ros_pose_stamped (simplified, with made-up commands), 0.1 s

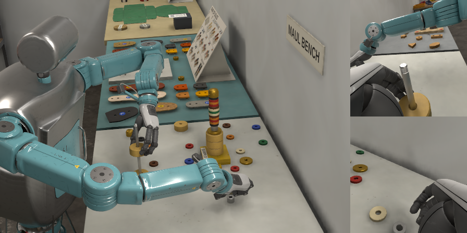R 675 -15 30, -23 44 -87, 87 49 2, 24, tips 16 20 106, 17 73 107, 6 43 74. L 378 40 140, -34 -37 -86, -74 67 0, 47, tips 15 -16 124, 21 -78 125, 4 -78 125. Base. Camera 844 -1277 902, -23 87 -43, 97 23 -5
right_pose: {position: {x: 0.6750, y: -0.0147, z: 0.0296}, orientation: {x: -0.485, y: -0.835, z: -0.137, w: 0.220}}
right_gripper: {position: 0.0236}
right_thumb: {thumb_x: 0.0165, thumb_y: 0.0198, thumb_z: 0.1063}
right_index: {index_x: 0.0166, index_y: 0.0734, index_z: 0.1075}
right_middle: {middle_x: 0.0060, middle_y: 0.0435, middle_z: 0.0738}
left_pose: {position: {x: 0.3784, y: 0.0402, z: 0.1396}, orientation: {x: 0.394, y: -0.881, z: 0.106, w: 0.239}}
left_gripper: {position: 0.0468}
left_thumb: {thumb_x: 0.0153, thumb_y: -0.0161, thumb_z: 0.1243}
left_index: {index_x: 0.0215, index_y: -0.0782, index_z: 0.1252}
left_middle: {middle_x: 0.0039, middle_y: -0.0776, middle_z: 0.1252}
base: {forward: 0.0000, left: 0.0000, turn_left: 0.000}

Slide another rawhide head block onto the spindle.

right_pose: {position: {x: 0.6749, y: -0.0149, z: 0.0298}, orientation: {x: -0.485, y: -0.835, z: -0.137, w: 0.220}}
right_gripper: {position: 0.0235}
right_thumb: {thumb_x: 0.0162, thumb_y: 0.0195, thumb_z: 0.1062}
right_index: {index_x: 0.0163, index_y: 0.0738, index_z: 0.1075}
right_middle: {middle_x: 0.0058, middle_y: 0.0435, middle_z: 0.0739}
left_pose: {position: {x: 0.3785, y: 0.0401, z: 0.0925}, orientation: {x: 0.395, y: -0.881, z: 0.106, w: 0.238}}
left_gripper: {position: 0.0319}
left_thumb: {thumb_x: 0.0163, thumb_y: -0.0336, thumb_z: 0.1214}
left_index: {index_x: 0.0210, index_y: -0.0665, index_z: 0.1234}
left_middle: {middle_x: 0.0041, middle_y: -0.0711, middle_z: 0.1240}
